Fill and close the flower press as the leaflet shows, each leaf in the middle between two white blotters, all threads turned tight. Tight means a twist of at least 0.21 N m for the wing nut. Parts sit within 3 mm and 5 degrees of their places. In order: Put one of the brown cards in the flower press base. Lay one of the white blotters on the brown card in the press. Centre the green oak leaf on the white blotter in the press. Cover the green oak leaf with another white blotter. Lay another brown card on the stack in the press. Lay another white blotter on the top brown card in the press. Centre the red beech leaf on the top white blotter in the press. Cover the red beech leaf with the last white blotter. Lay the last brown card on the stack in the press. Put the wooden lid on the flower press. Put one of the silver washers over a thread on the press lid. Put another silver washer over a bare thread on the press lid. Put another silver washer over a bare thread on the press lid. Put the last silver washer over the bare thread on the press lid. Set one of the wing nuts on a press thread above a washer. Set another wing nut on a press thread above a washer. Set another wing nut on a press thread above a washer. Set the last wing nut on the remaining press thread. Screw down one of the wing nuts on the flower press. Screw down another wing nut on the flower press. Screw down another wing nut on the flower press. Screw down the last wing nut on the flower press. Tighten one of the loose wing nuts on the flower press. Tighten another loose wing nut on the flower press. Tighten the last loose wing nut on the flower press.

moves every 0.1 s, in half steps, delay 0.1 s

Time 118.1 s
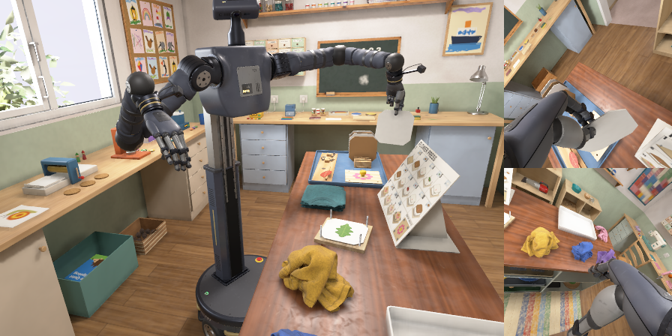C521 R445567452500600500569500427096t515488623i521606624m504606625r487607622l472604602e390567519 L656570595487597478444474422000t514459624i523447625m506447625r490457556l478458551e608509655

L432504419479498514500
L432504419479498514500
L429504421478496516500e506496477
L430504419476496516500e507494475
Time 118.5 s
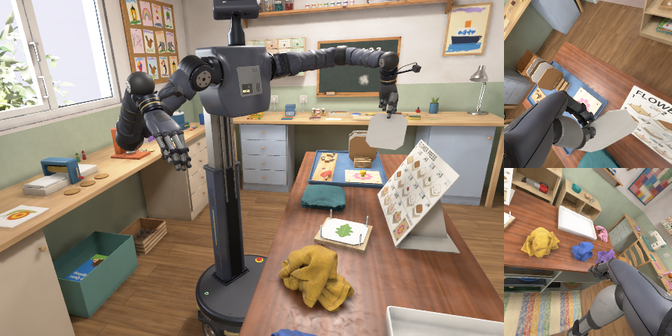C521 R445567452500600500569500427096t515488623i521606624m504606625r487607622l472604602e390567519 L641570577477590463448457426000t514459624i523447625m506447625r490457556l478458551e609510651

L431504421479498514500
L431504421479498514500
L431506421478498516500
L432504419476498516500
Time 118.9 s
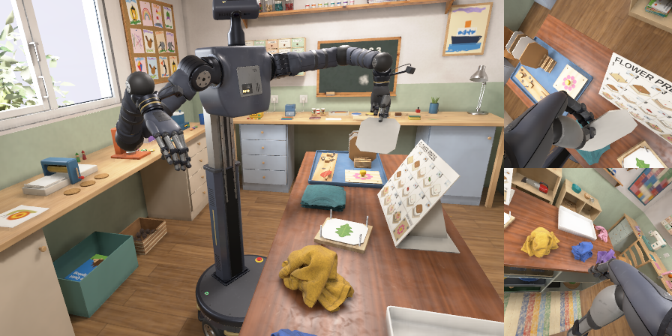C521 R445567452500600500569500427096t515488623i521606624m504606625r487607622l472604602e390567519 L625570559469581449455441433000t514460624i523447625m506447625r490457556l478458551e611510645

L432504419477498514500e506500462
L431506421479498514500
L431504421479498514500t502486495i499507497
L429506421479498514500
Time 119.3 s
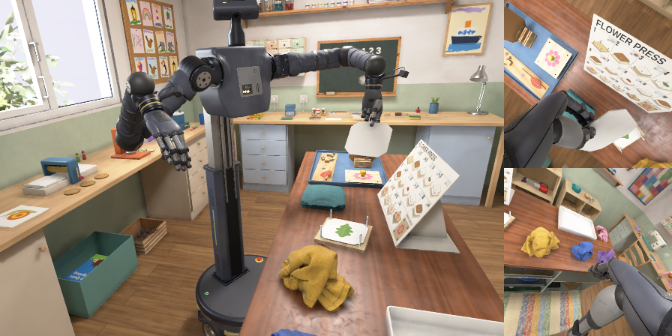C521 R445568452500600500569500427096t515488623i521606624m504606625r487607622l472604602e390568519 L610570541463568437464426443000t514460624i523447625m506447625r490457556l478458551e612511636

L431508421477498514500
L435526425479498514500
L442546432481498512500e501526452
L462576456487498507500e499530466
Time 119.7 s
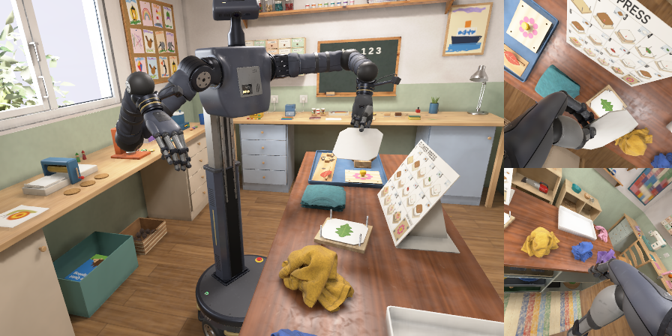C521 R445567452500600500569500427096t515488623i521606624m504606625r487607622l472604602e390568519 L594572524457553427473415455000t515460624i524448625m506447625r490457556l478458551e613516627

L484600478494498503500
L498614496
L504614500
L504614504e492548483
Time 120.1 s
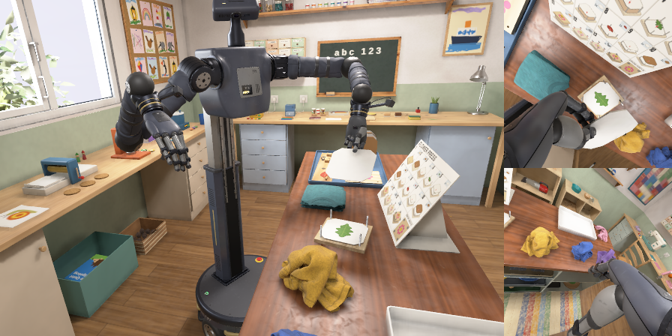C521 R445568452500600500569500427096t515488623i521606624m504606625r487607622l472604602e390568519 L588590517456547423476412459000t515460624i524448625m506447625r490457556l478458551e612524620

L502612502e490546481
L498602496e488542477
L495592489500500500500
L492576481
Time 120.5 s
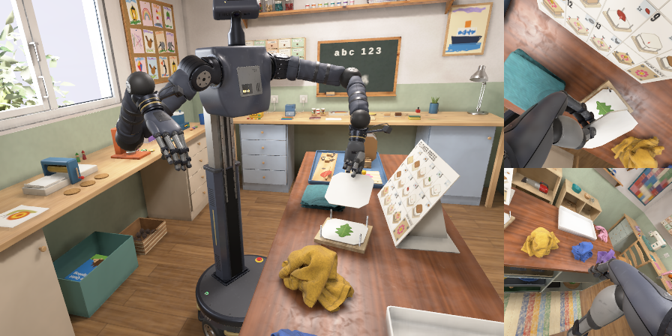C521 R445567452500600500569500427096t515488623i521606624m504606625r487607622l472604602e390567519 L588613517456547423476412460000t515460624i524448625m506447625r490457556l478458551e610535615

L488566477
L488548477
L490534481
L495518489
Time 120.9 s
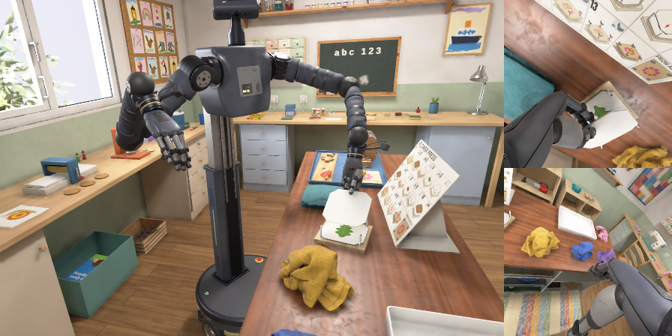C521 R445568452500600500569500427096t515488623i521606624m504606625r487607622l472604602e390567519 L586627512456547423477412460000t515460624i524448625m506447625r490457556l478458551e606544608

hold
hold
hold
hold
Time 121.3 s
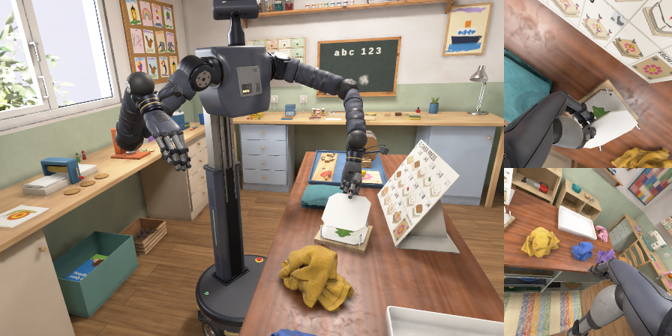C521 R445567452500600500569500427096t515488623i521606624m504606625r487607622l472604602e390567519 L585629511456547423476412460000t515460624i524448625m506447625r490457556l478458551e605545607

hold
L502500502
hold
hold
L500502500
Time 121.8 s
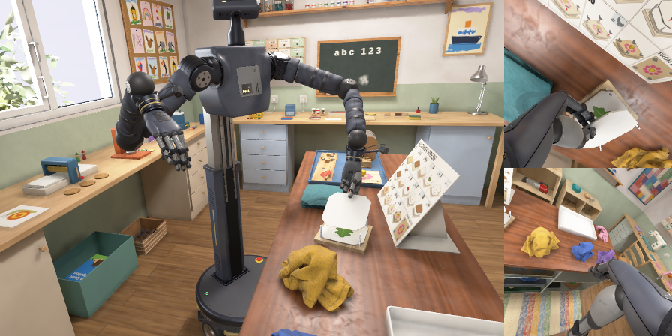C521 R445567452500600500569500427096t515488623i521606624m504606625r487607622l472604602e390567519 L585629511456547423476412460000t515460624i524448625m506447625r490457556l478458551e605545607

hold
L498512498498498504500
L495530493493492509500
L491544491491490511500
L491550491491494509500e483534492
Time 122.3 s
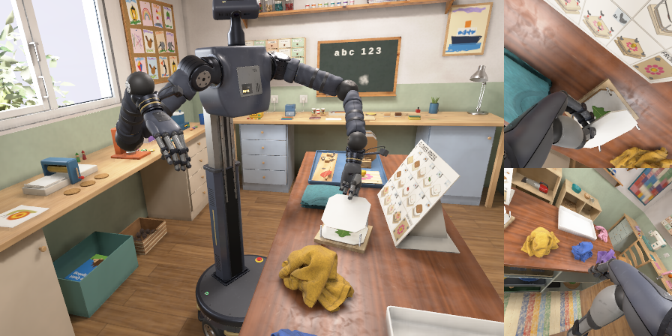C521 R445568452500600500569500427096t515488623i521606624m504606625r487607622l472604602e390567519 L584631510457544421480410461000t515460624i524448625m506447625r490457556l478458551e604548607

L495546491491498507500t502485494i498507497m499506497
L499540494491500505500
L500534498491500505500
L502532502487500507500
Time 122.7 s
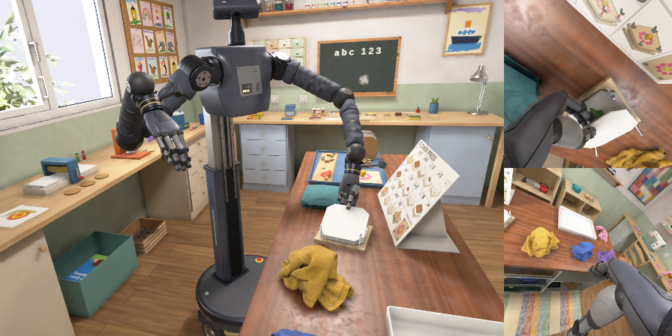C521 R445568452500600500569500427096t515488623i521606624m504606625r487607622l472604602e390567519 L583640508456536418486407466000t515460624i524448625m505447625r490457556l478458551e600556606

L504530504485500509500
L505530507485500509500
L505522507487498507500
L502514504
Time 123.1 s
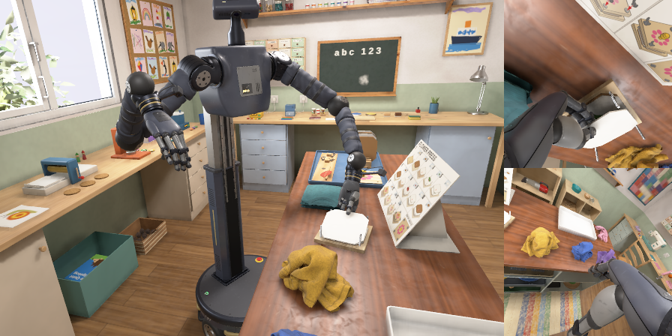C521 R445567452500600500569500427096t515488623i521606624m504606625r487607622l472604602e390567519 L583646509454526415492403476000t515460624i524447625m505447625r490457556l478458551e596565610

L502504500t501492498i499504499m500503499
L502500498t501500500i500501500m500501500
L502498500t500501500i500499500m500499500
Lt500502500i500497500m500497500
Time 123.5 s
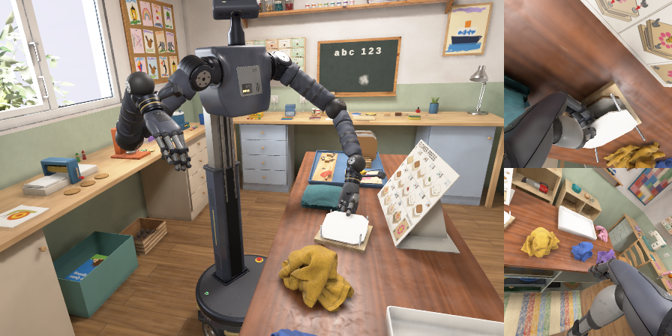C521 R445568452500600500569500427096t515488623i521606624m504606625r487607622l472604602e390567519 L583647509455522414493403478000t515461624i524447625m505446625r490457556l478458551e594567611

L507498513t500503500i500495500m500496500
L517494532m500496500
L521496536507502495500
L514502523517504488500
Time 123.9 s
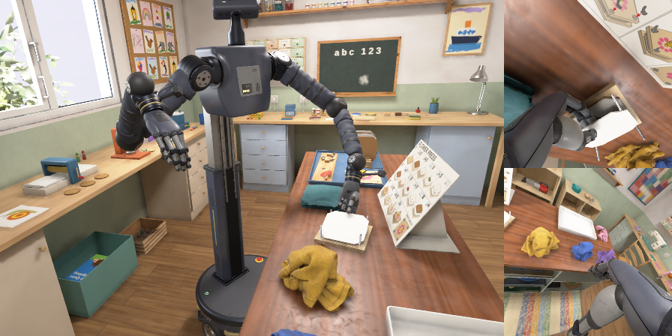C521 R445568452500600500569500427096t515488623i521606624m504606625r487607622l472604602e390567519 L585645512455523414493403478007t515464624i524443625m505442625r490457556l478458551e596566614

L505508507526504484500i500499500r500501501l500501501e526448460
L500512498530502481500t500501500i500498500r500501502l500500503e520446444
L499512494530502479500t500502500m501499500r500502506l500501504
L501512494528502481500r500501504l501503504
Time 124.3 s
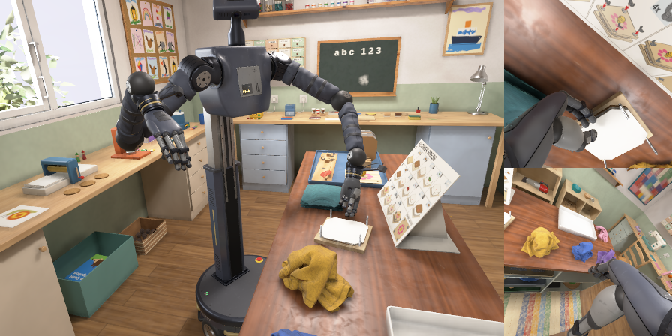C521 R445567452500600500569500427096t515488623i521606624m504606625r487607622l472604602e390568519 L586647515456541420482409463009t515465624i524441625m505441625r490458557l478459552e601557608

L501512494521502486500l501502505
L495510487511500493500r500502503
L493506487504500498500r500502503
L497504494i499500500r500501503l500500502
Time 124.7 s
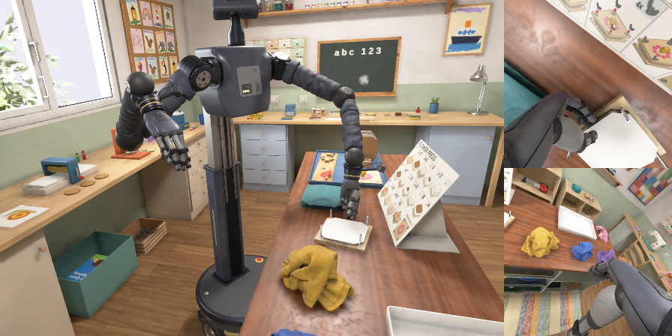C521 R445567452500600500569500427096t515488623i521606624m504606625r487607622l472604602e390567519 L586649514461557428472418450012t515466624i524440625m506440625r490460562l478461558e599553599

L504494504
L509478513r500499501
L514452521r500499501
L516424524r500499501l501500500e539438536
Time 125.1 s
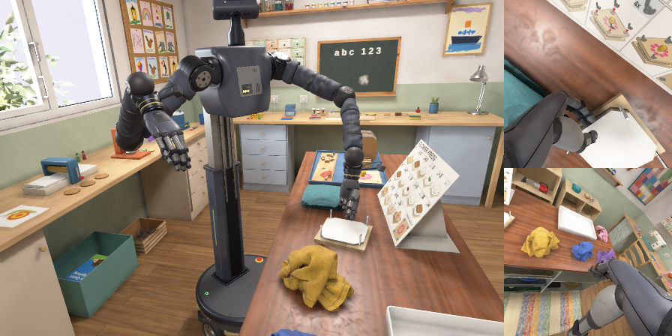C521 R445568452500600500569500427096t515488623i521606624m504606625r487607622l472604602e390567519 L586647514461557428472418450012t515466624i523440625m506440625r490461565l478461560e600552600

L527418535504500498500t500501500i500499500m500499500
L543432552511502495500
L558452568515504491500
L567468577517504490500
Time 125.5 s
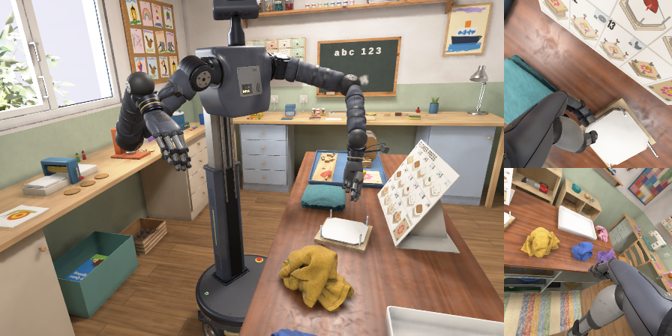C521 R445568452500600500569500427096t515488623i521606624m504606625r487607622l472604602e390568519 L593630524462562431470422446013t515467624i523439625m506439625r490460566l479461560e609537612

L570478581519504488500e516460544
L573482579521504488500e512460541
L573482577521504488500e510462543
L571482579521504488500e508466545
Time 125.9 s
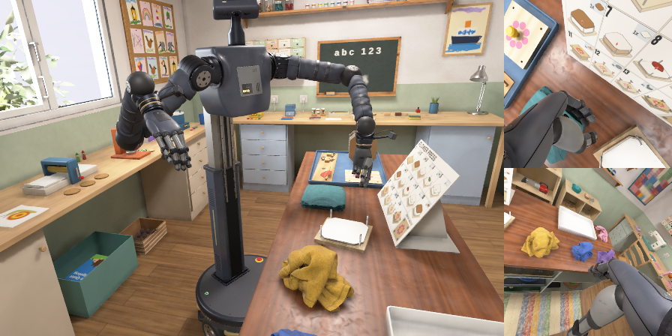C521 R445567452500600500569500427096t515488623i521606624m504606625r487607622l472604602e390567519 L607626539466573440462431438013t515467624i523439625m506439625r490460566l479461560e611531619

L571480579519504486500e506468543
L573480579519502486500
L573482579521502488500
L571482579521502488500
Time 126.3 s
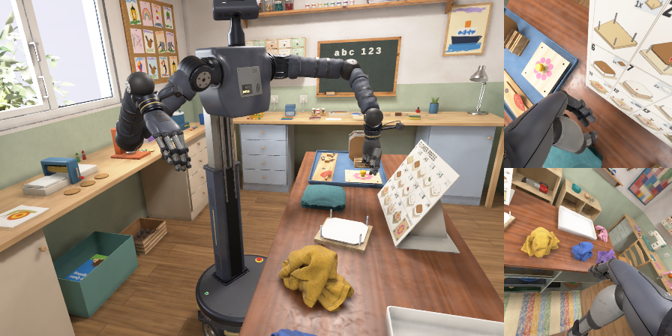C521 R445568452500600500569500427096t515488623i521606624m504606625r487607622l472604602e390568519 L622621557473584452455445430014t515467624i523439625m506439625r490460566l479461560e613525628

L571482577519504488500e499478534
L571482577519504486500e499480528
L571482579521502486500
L571484579521502488500e495498536
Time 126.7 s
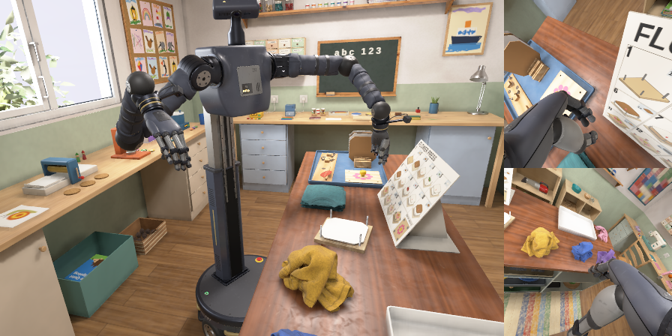C521 R445567452500600500569500427096t515488623i521606624m504606625r487607622l472604602e390567519 L638617574480592466449461424014t515467624i523439625m506439625r490460566l479461560e612521635

L573482577519504488500
L571484579521504486500
L571484579521502486500
L571482579519502486500
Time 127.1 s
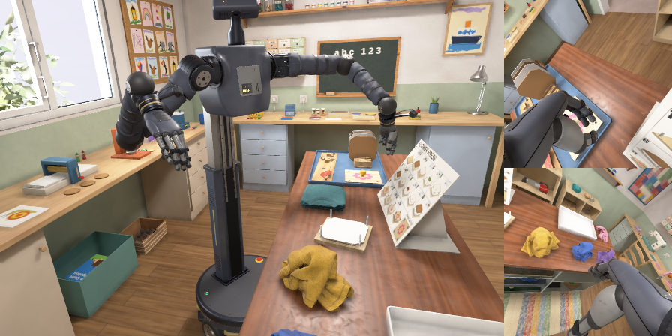C521 R445567452500600500569500427096t515488623i521606624m504606625r487607622l472604602e390567520 L653613592488597481444478420014t515467624i523439625m506439625r490460566l479461560e611520642

L567484575519502488500
L560486564517504490500
L547490553513502491500
L534494540511502493500
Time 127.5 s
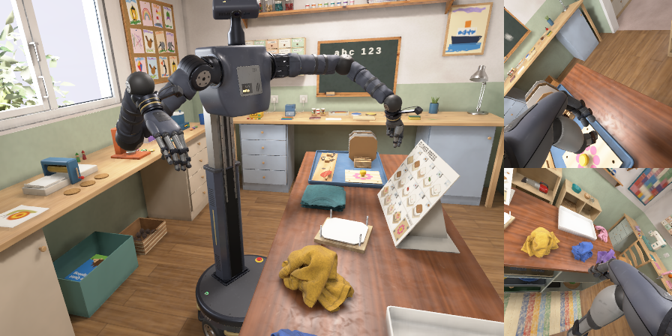C521 R445567452500600500569500427096t515488623i521606624m504606625r487607622l472604602e390567520 L667609608496600495441494420014t515467624i523439625m506439625r490460566l479461560e611520645

L522498522507502495500
L509500509
hold
hold
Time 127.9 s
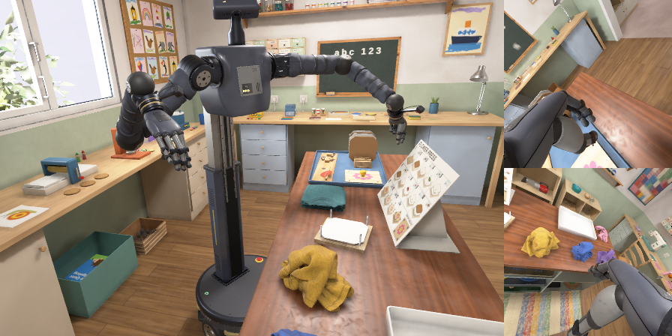C521 R445567452500600500569500427096t515488623i521606624m504606625r487607622l472604602e390567520 L672608614500600500440500420014t515467624i523439625m506439625r490460566l479461560e610520647

hold
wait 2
L500504498
hold
hold
